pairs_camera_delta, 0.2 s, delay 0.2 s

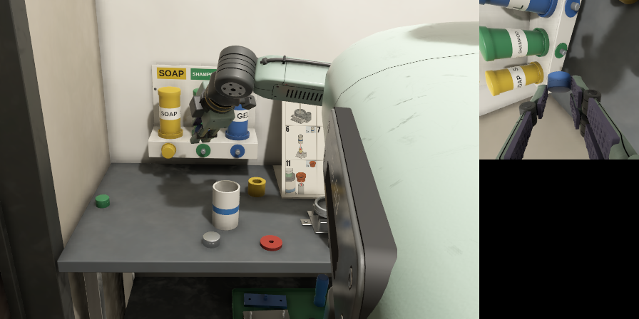R -89 -68 941, -34 33 88, 22 94 -27, 31. Camera 518, 4 -91 -41

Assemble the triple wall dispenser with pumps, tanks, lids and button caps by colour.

position x=+30 y=+8 z=+22 rotation rx=+5.3 ry=-5.8 rz=-15.4 grip=-12
